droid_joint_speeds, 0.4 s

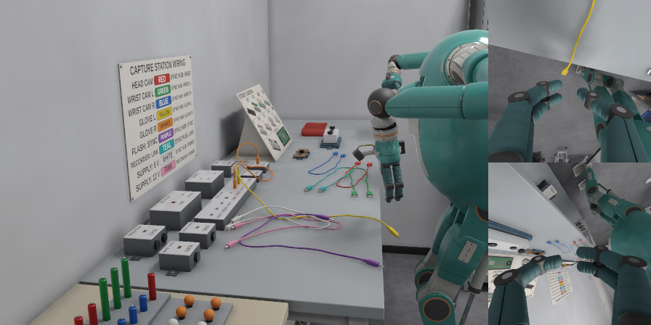R joints -29 84 32 64 -45 105 -3, 220 -596 984, 15 73 -67, -88 40 24, 19, tips 0 -18 129, 12 17 131, -12 17 131. L joints -25 80 23 131 -91 87 -47, 208 405 882, -11 -14 -98, 23 -97 11, 22, tips 0 20 145, 12 -19 147, -12 -19 146. Torso joints 477. Base. Camera 228 1692 1275, 26 -94 -24, -96 -26 -3

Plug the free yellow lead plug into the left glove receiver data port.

[0.00, 0.00, 0.00, 0.00, 0.00, 0.00, 0.00, 0.85, 0.000, 0.000, 0.000, 0.000, 0.000, 0.000, 0.000, 0.000, 0.000, 0.04, -0.11, -0.40, -0.07, -0.32, -0.22, -0.06, 0.82, 0.000, 0.000, 0.000, 0.000, 0.000, 0.000, 0.000, 0.000, 0.000, 0.000, 0.000, 0.000, 0.000]
